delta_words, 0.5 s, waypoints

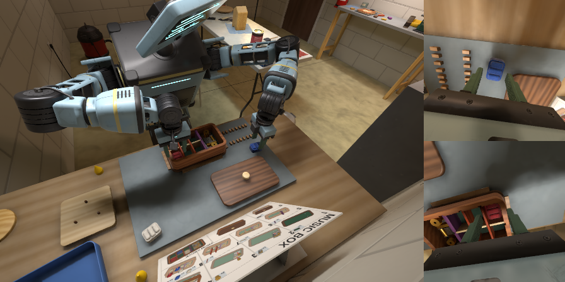R -117 581 443, -1 100 1, -91 -1 -42, 54. L 218 617 532, 1 100 1, 33 0 -95, 50. Base. Camera 681, 3 76 65, 100 -3 0

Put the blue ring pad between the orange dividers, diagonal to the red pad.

R left 17 up 13 near 89 cw 24 L right 1 down 21 near 2 tipaway 0
